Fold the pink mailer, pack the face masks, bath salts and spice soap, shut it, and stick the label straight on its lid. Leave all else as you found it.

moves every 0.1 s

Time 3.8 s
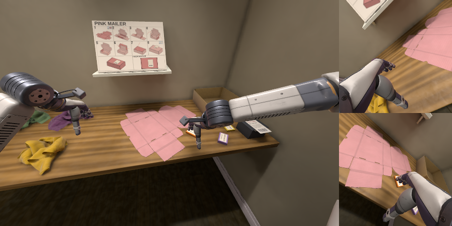C534 R528598346500600500482500598096t515488623i521606624m504606625r487607622l472604602e605517296 L406578346500600500518500402096t515512623i521394624m504394625r487393622l472396602e372577265

hold
hold
R502499501
R505497504501501501500
R508495507501501502500
R512494509502502502500
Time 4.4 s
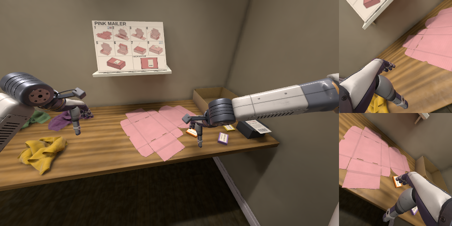C534 R530597348498600501483499599096t515488623i521606624m504606625r487607622l472604602e607518295 L406578346500600500518500402096t515512623i521394624m504394625r487393622l472396602e372577265

R516492510502502503500
R519491512503503504500
R522489514503503504500
R526489515504504505500
R529489515504504506500
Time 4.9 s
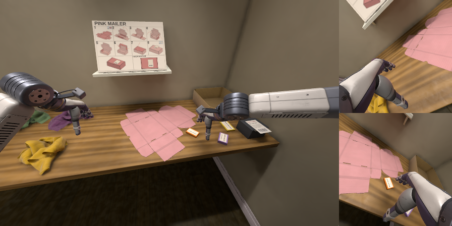C534 R541592355491599507489492599096t515488623i521606624m504606625r487607622l472604602e616523287 L406578346500600500518500402096t515512623i521394624m504394625r487393622l472396602e372577265

R532490515505504506500
R535490515505504506500
R536491515506504507500
R538493514506504508500
R539496512506504509500e521535473
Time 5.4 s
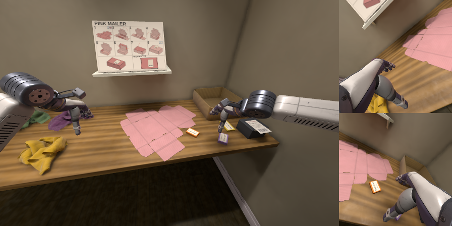C534 R558587363479596517497482598096t515488623i521606624m504606625r487607622l472604602e629537275 L406578346500600500518500402096t515512623i521394624m504394625r487393622l472396602e372577265

R540500511506505509500
R539503510507504509500
R538507510507504509500
R538512511507505508500
R538515512506505506500e502556483
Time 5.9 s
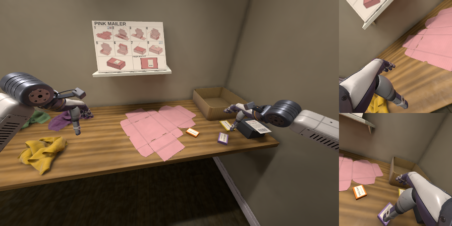C534 R578590369466589530509471595096t515488623i521606624m504606625r487607622l472604602e637560262 L406578346500600500518500402096t515512623i521394624m504394625r487393622l472396602e372577265

R538520514505506504500e496562489
R533522516504506501500e490561498
R528525518502506498500e485554506
R520524520499504496500e482546514
R511522521497502494500e479539522
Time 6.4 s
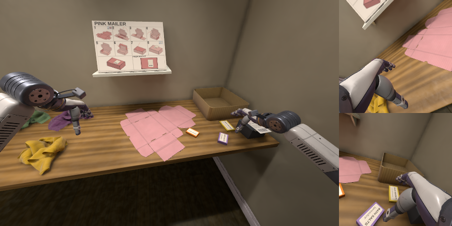C534 R592602378470588536516468593096t515488623i521606624m504606625r487607622l472604602e631589262 L406578346500600500518500402096t515512623i521394624m504394625r487393622l472396602e372577265

R502521522496501493500e477534527
R493518524496499493500e474529531
R485515525495497493500e472524535
R478510525495495493500e470518538
R471505525496494492500e469513540
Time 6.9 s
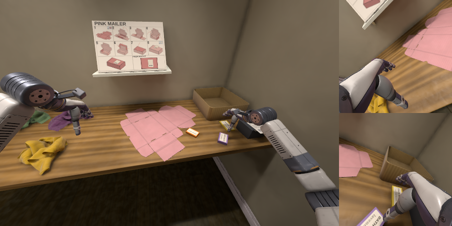C534 R586610390480594527508474596096t515488623i521606624m504606625r487607622l472604602e618603279 L406578346500600500518500402096t515512623i521394624m504394625r487393622l472396602e372577265

R466500525496493491500e468507540
R464496525496492491500e467501540
R463493524496491490500e466496540
R465492522495491490500e466492538
R466492521494491490500e465489537
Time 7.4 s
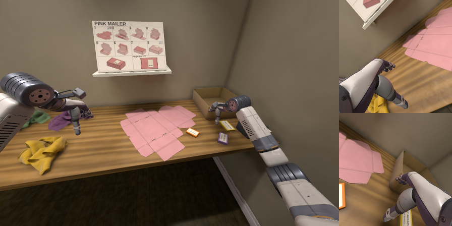C534 R568607402493598517489483598096t515488623i521606624m504604626r487607622l472604602e600603299 L406578346500600500518500402096t515512623i521394624m504394625r487393622l472396602e372577265

R469493520494491490500e466486534
R472496518493491490500m501504499e467484531
R475500519491490492500m501514498e467482528
R479504520490491493500e470481525
R483508521490491494500m500524497r498519495e473481521
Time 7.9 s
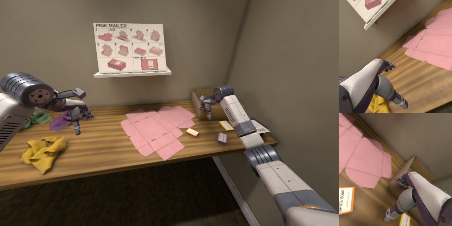C533 R556603408507600505474497597091t515488623i521606624m505583628r489587625l472604602e585596316 L406577346500600501518501402096t515512623i521394624m504394625r487393622l472396602e372577268

R486512520490492495500m499531496r498524494e475482518
R488515519490493496500m499536495r497531493e477483516
R489517520491494497500m499540493r496536492e479485514
R491518520491494498500m499544491r495539491e481485512
R500510510499500500500t500506501i500494501m498543490r495534491l500495503
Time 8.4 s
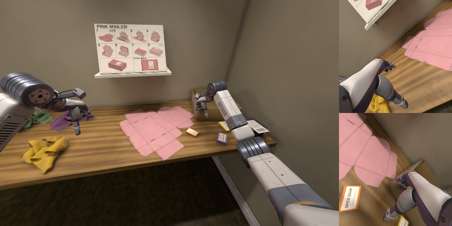C533 R551603409513599497465507593092t515488623i521605624m505585628r491586625l472604602e578591322 L406577347500600501518501402096t515512623i521394624m504394625r487393622l472396602e372578269

R503510511500502501500m498544488r494535490
Rt500505501m497538489r494531489
Ri500499500m496536489r491529490
Rr490531489
R503507517t500497500i500502500m495538489r491535487l500503499 L500507511
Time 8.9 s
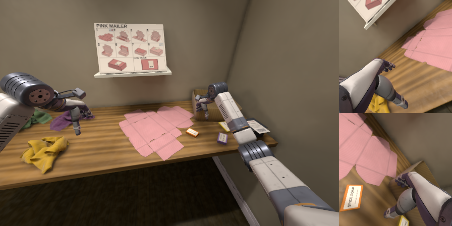C533 R552603406513599499466505594087t515494624i521600625m506593626r491593622l472599605e580594319 L406577346500600501518501402096t515512623i521394624m504394625r487393622l472396602e372577268

R502506503t500494499i500506499m494541487r490538487l500505497 L501515526498502503500
R499506487i500505499m494542486r489539486 L503524543498504505500
R491505478499502500500t500497499i500503499m493533487r488532486 L504530552498505507500
R482503473499501499500m494520490r489525487 L503529550498504507500
R474502468499501498500m497510494r493517489 L502527546499504507500
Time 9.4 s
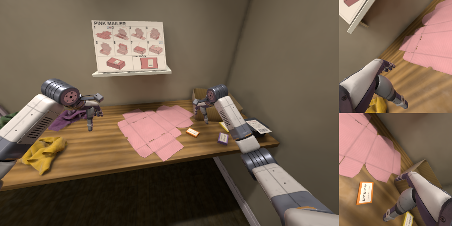C534 R546605393514599498467506594096t515488623i521605624m499635614r478633608l472602604e582599312 L406589364491600497512498401096t515512623i521394624m504394625r487393622l472396602e378579274

R470504466499501498500m503487506r498504497 L502526545500505507500
R470505467500501498500m505478510r508484510 L503526545500505507500
R470506468500501498500m504478509r509478513 L504527547499505507500
R469506468499501498500m502484506r508481510 L504528547499505507500
R470505469499500498500m501491503r503487506 L503527546500505508500
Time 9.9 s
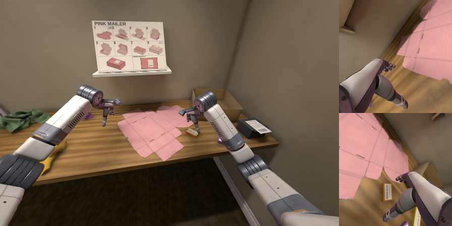C534 R531607376518598498469508595096t515488623i521606624m504610624r487613619l472602603e579606309 L407603387479598496503497400096t515512623i521394624m504394625r487393622l472396602e393579288

R469506469500500498500r502492503 L502527546500505508500
R471509470500500498500 L502527545500504507500
R479520478500500498500 L503533535500503505500
R488530487 L502539524500503504500
R495525494 L500529512
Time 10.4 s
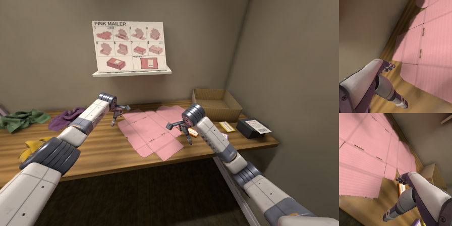C534 R521616364522598498469508595096t515488623i521606624m504607625r488607621l472602603e574613306 L408619405469595496497495400096t515512623i521394624m504394625r487393622l472396602e413575300

R498511498 L500513505
hold
hold
hold
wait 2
L500500501
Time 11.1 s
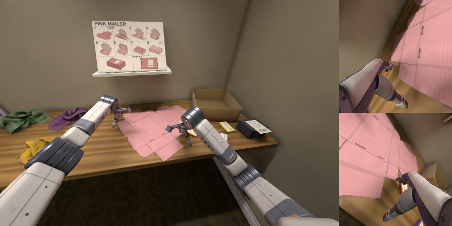C534 R520618364521598498469508595096t515488623i521606624m504607625r488607621l472602603e575614304 L408620405469595497497496400096t515512623i521394624m504394625r487393622l472396602e416576301

R501500500
L501500501
hold
hold
hold
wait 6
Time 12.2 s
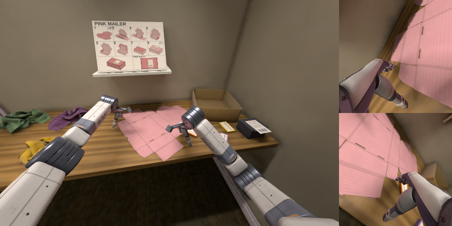C534 R521618364521598498469508595096t515488623i521606624m504607625r488607621l472602603e575614304 L408621406469595497497496400096t515512623i521394624m504394625r487393622l472396602e416576301

R500498511503504500500 L499496496
R501496523505508500500 L499493492501500501500
R502496537506510501500 L499494493
R503497545506510502500
R504499550506511502500e489486515 L500500500
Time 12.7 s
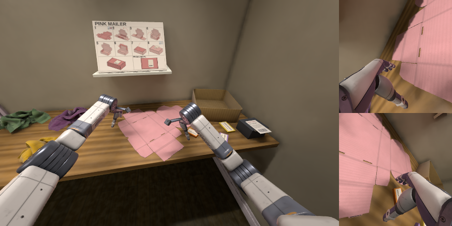C534 R522616378520598503481501598096t515488623i521606624m504607625r488607621l472602603e572611308 L408618404468595498497497400096t515512623i521394624m504394625r487393622l472396602e412578299

R505499551506511502500
R505499550506510501500
R505498550506510501500
R507499550505509502500
R512499549505509502500
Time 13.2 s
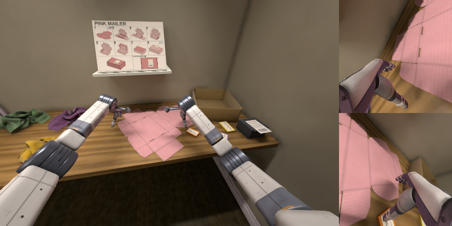C534 R524615406518598508501492600096t515488623i521606624m504607625r488607621l472602603e561600317 L408618403468595498497497400096t515512623i521394624m504394625r487393622l472396602e412577299

R520499546503507501500
R526499540502505500500
R527500524
R524500508501499500500
R523500499501496500500
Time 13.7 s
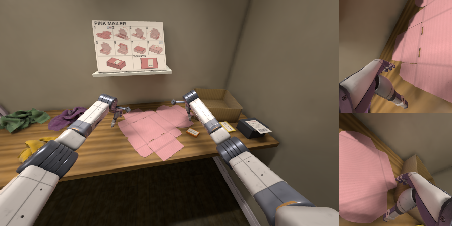C534 R535615419518598509506490599096t515488623i521606624m504607625r488607621l474602603e561594320 L408618403468595498497496400096t515512623i521394624m504394625r487393622l472396602e412577299

R523500496501495500500
R523500495500495500500
R522500495500495500500l497503499
R523500496500495500500
R523500497500495500500l497504498
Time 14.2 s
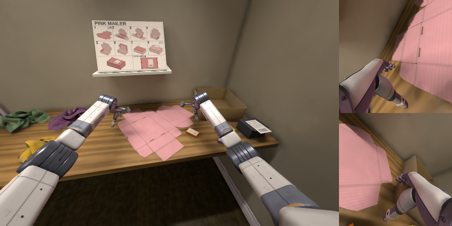C534 R545615417518598511496489599096t515488623i521606624m504607625r488607621l473603603e571597317 L408618403468595498497497400096t515512623i521394624m504394625r487393622l472396602e412578299

R523500498500495501500l497503498
R522500498500495501500l497502499
R523500498499495500500
R522501499499495500500
R515501500l497501499
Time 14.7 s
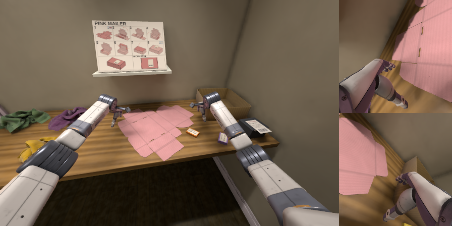C534 R556615417517598512487490599096t515488623i521606624m504607625r488607621l472605602e579598314 L408618404468595498497497400096t515512623i521394624m504394625r487393622l472396602e412577299

hold
R503501500
hold
R501501500500500501500l497503498
hold
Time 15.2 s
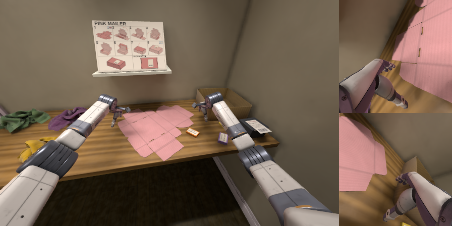C534 R558615417516598513486490598096t515488623i521606624m504607625r488607621l471603603e580598314 L408618404468595498497497400096t515512623i521394624m504394625r487393622l472396602e412578299

hold
Rl498504498
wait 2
Rl499502498
R500500500l500502499
Lt500501500i500498500
Rl500502499 Lt500507497i500492496m500495498r500498499
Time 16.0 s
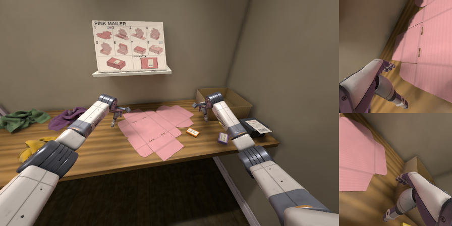C534 R558615417516598513486489598096t515488623i521606624m504607625r488607621l471606601e580598314 L408618403468595498497496400096t515513623i521394624m504394625r487393622l472396602e412577299

Rl500501499 Lt498514492i500486492m500487492r500491495l500495497
Rl500499500 Lt500520488i500481487m500484489r500488492l499491494
Rl501498501 Lt500517487i500481485m500485488r500480486l498484486
Lt501511490i500489490r500485489l498484484
Li500494494m500492494r500491492
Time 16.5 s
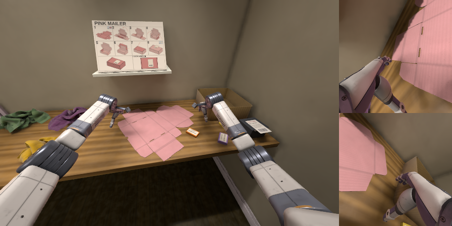C534 R558615417516598513486490598096t515488623i521606624m504607625r488607621l472605602e580598314 L408618403468595498497496400096t515536607i521372609m504374611r487372607l471380590e412577299

Lm500495496r500496496
Rl500499501 Ll499497496
Ll499497496
Rl500500501
R495500496 L500501500
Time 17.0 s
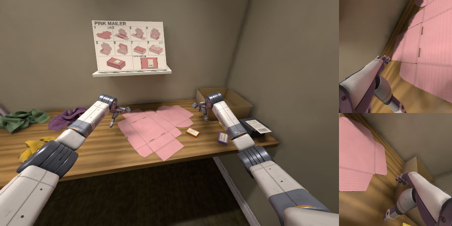C534 R558615416516598513486490598096t515488623i521606624m504607625r488607621l472604603e580598314 L408618403468595498497496400096t515536606i521371607m504370608r487369604l470378587e412577299

R481500483499499499500e503506495 L499503499
R468499470 L497504498
R465497461498498499500 L496505498
R467497457496496499500 L497505498
R470497456495495498500 L497505498
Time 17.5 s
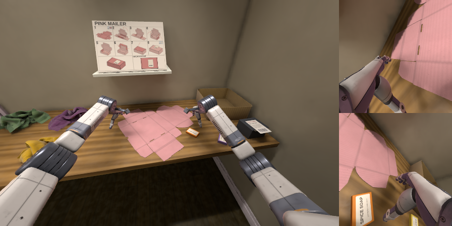C534 R543614399517598510481493598096t515488623i521606624m504607625r488607621l472603603e582604310 L407621403468595498497496400096t515536606i521371607m504370608r487369604l470377586e411579299

R471497456495496498500 L497505498
R470496456495496498500 L497506498
R469496456495495498500 L497506498e495500498
R469496456495495498500 L497505498
R470497456495496498500 L497504498
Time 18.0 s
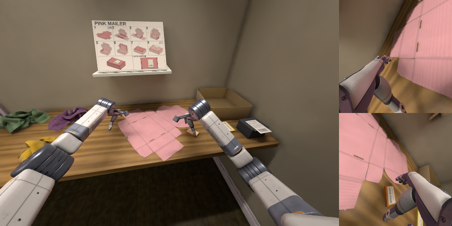C534 R528612376520598505474501597096t515488623i521606624m504607625r488607621l472603603e580608307 L405623402468595498497497400096t515536606i521371607m504370608r487369604l470377586e409580297

R470497456495496498500 L498505498
R473504460495496499500 L497505498
R481522472496497499500 L496505498
R489534483 L497505498
R496524494
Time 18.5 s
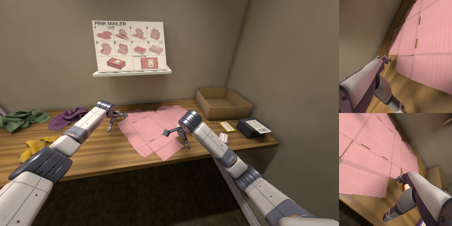C534 R518621361522597500469507595096t515488623i521606624m504607625r488607621l472603603e576615304 L404626401468595498497497400096t515536606i521371607m504370608r487369604l470377586e407581296

R499509499
hold
hold
hold
hold
Le503504500
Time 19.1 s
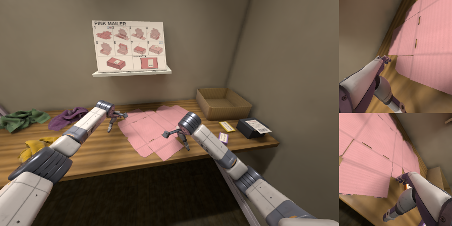C534 R518621361522598500469507595096t515488623i521606624m504607625r488607621l472603603e576616303 L404626401468595498497497400096t515536606i521371607m504370608r487369604l470377586e407581296

Le507510500
L500501500e510513500
Le511513500
Le512512501
Le512511501
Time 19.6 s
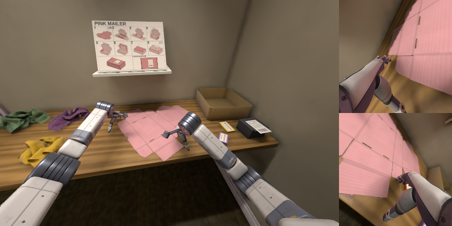C534 R518622361522598500469507595096t515488623i521606624m504607625r488607621l472603603e576616303 L404626401469595498497496400096t515536606i521371607m504370608r487369604l470377586e412587296

Le513510501
Le513509501
Le514508501
hold
hold
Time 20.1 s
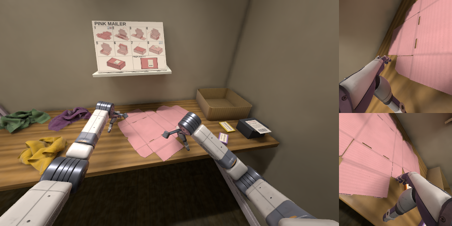C534 R518622361522598500469507595096t515488623i521606624m504607625r488607621l472603603e576616303 L404626401468595498497496400096t515536606i521371607m504370608r487369604l470377586e418591297

hold
hold
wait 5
R499506500 L500506500
R499512500 L501512499
R499516500 L501516498
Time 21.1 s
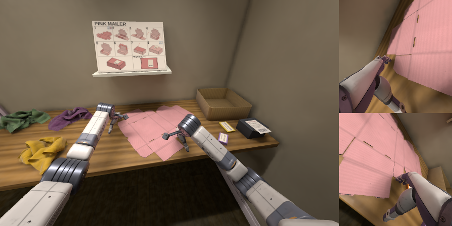C534 R517625361522598500469507595096t515488623i521606624m504607625r488607621l472603603e576617302 L404629400468595498497497400096t515536606i521370607m504370608r487369604l470377586e418592297

R499514500 L501515499
R499509499
L500504500
hold
hold
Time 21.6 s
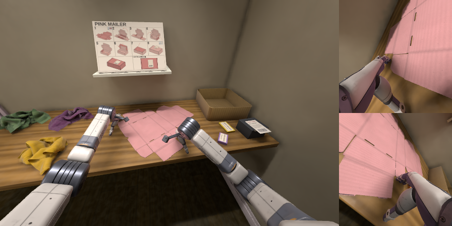C533 R517627361522598501470506595096t515488623i521606624m504607625r488607621l472603603e576618300 L404632401468595499497498400096t515536606i520369607m504370608r487369604l470377586e418594296

Rm501499500 L500503500
Li502501501
Rm501498501 Li502502501
hold
Ri501499500 Li503502501
Rm501498501
R497503501i501498500 L501502499
R494502501i501497501m501498501 L503500497i503503502
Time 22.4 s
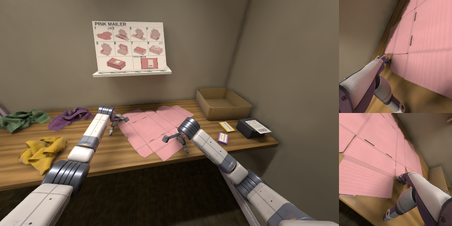C533 R517627361522598502470505595096t515488623i521605624m503606625r488607621l472603603e576618300 L404632400468595499497498400096t515536606i521369606m504370608r487369604l470377586e418595296

R491501500i501496501 L500500492
R492501500i501495502 L493500485i502503502
R493502499i501494502 L486501479i501502502
R493502499i501493502m501500500 L484501475i500502502
R493502499i501493502m500501499 L483501472
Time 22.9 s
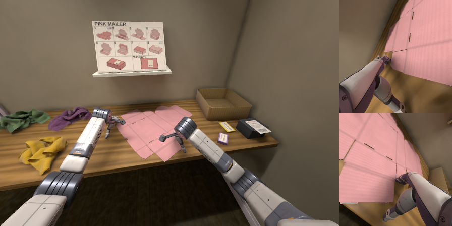C534 R514627361522598501470506595096t515488623i520601625m505605626r488607621l472603603e573618302 L401631392468595498497497400096t515536606i523370607m504370608r487369604l470377586e412602289

R493503499 L483501470499501499500i499502502
R493503498498498500500i502495501 L483502469
R492503497i502494501 L482502466499502500500i499502502
R492503497 L482501464499502500500
R492503497i503494502 L483501463499503500500
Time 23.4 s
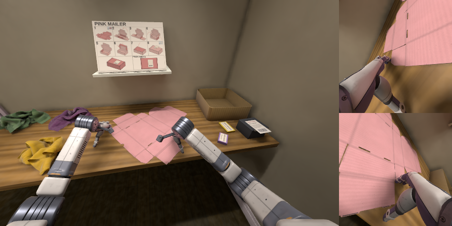C534 R510626361521598501469506595096t515488623i519596626m504606625r488607621l472603603e571618302 L392631375469595499494498400096t515536606i521370608m504370608r487369604l470377586e401612275

R492503497498498499500 L484501461499503500500i500502501
R492504497i503496501 L485501459499504500500
R492504496499498499500i503500500 L485501456499505500500
R492504496499497499500i504502499 L486501456499506500500e481510461
R493504496498497499500i504503499e499499502 L487501457498506500500i500501500
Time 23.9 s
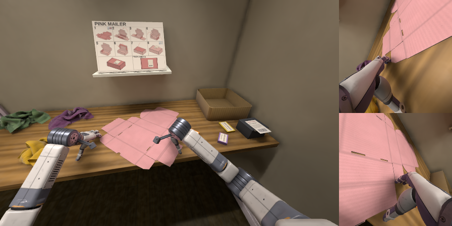C533 R507626360522598502467505594096t515488623i520596627m504606625r488607621l472603603e569618303 L385631354468595502486498401096t515536606i521371608m504370608r487369604l470377586e391618255

R493504496498497500500 L489501457498507500500
R494504496498497500500i503499501 L491501456499508500500
R494503495498497500500 L492502456499509499500i501500500
R494503495498496499500i503498501 L493501457499510499500
R494503495498496499500i503499500 L494501458499511500500
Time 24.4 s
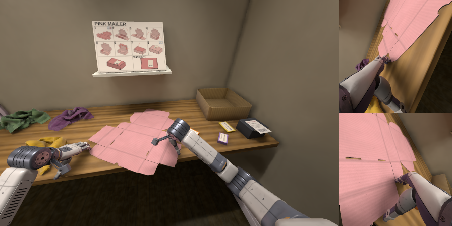C534 R504626358522598503462506592096t515488623i521599626m504606625r488607621l472603603e569618303 L380631329469595507470497405096t515536606i520371607m504370608r487369604l470377586e381617227

R495503495498496499500i503500499 L497501458499511500500e491494456
R495503494498496500500i503501499 L498501459499512500500i502500500e495494458
R495503495498495500500i502499500 L499501461498512500500e497494460
R496503495499495499500 L500501464498513500500i502499500e499493464
R497503495499496499500i502497501 L501501466499513500500e502495467
